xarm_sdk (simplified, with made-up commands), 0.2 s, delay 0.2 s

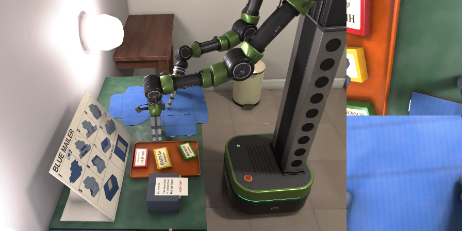R 586 -10 18, 39 -3 -92, -1 -100 2, 126, tips 0 -75 145, 12 74 147, -12 77 145. L 646 270 39, 0 33 -94, 0 -94 -33, 126, tips 0 76 145, 12 -74 147, -12 -74 147. Base. Camera 591 1269 953, -1 -77 -64, -100 6 -5
right.set_servo_cartesian([585.9, -10.3, 18.0, 178.5, -22.7, 0.1])
right.set_gripper_position(850)
right.move_thumb(0.0, -75.2, 145.4)
right.move_index(11.5, 73.7, 146.7)
right.move_middle(-11.5, 76.6, 145.0)
left.set_servo_cartesian([646.5, 269.7, 38.9, -160.7, -0.3, 0.0])
left.set_gripper_position(850)
left.move_thumb(0.0, 75.7, 145.0)
left.move_index(11.5, -74.1, 146.5)
left.move_middle(-11.5, -74.1, 146.5)
base.move(0.0, 0.0, 0.0)

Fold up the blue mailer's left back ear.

right.set_servo_cartesian([582.2, -11.1, 4.8, 178.2, -21.9, 0.1])
right.move_thumb(0.0, -74.8, 145.6)
right.move_index(11.5, 73.6, 146.8)
right.move_middle(-11.5, 68.1, 149.2)
left.set_servo_cartesian([645.2, 258.7, 42.5, -160.1, 0.0, -0.1])
left.move_thumb(0.0, 73.8, 145.7)
base.move(-0.1, 0.1, 0.0)
